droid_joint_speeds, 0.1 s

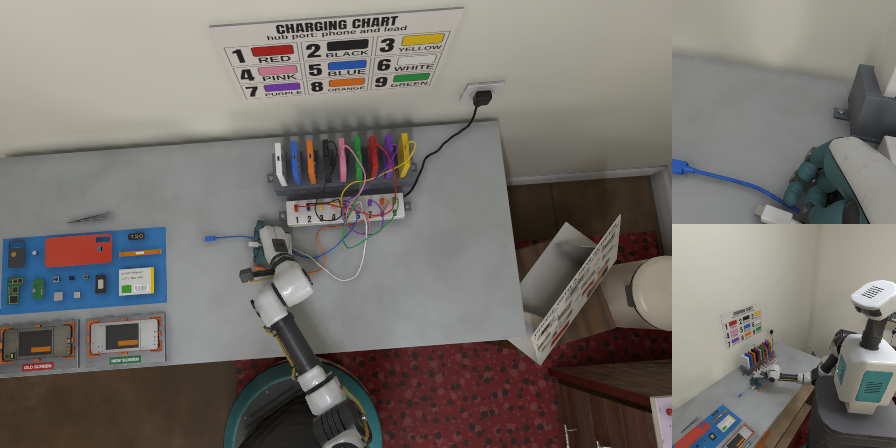R joints 12 10 77 11 -40 42, 559 -283 817, 32 41 -85, 82 -57 3, 9, tips 17 30 106, 18 64 107, 6 43 74, -10 40 66, -22 39 60. Torso joints 430. Base. Camera 300 -368 2091, 14 -9 -99, -56 -83 -1

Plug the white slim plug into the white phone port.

[0.00, 0.00, 0.00, 0.00, 0.00, 0.00, 0.90, 0.000, 0.000, 0.000, 0.000, 0.000, 0.000, 0.000, 0.000, 0.000, 0.000, 0.000, 0.000, 0.000, 0.000, 0.000, 0.000, 0.000, 0.000, 0.00]
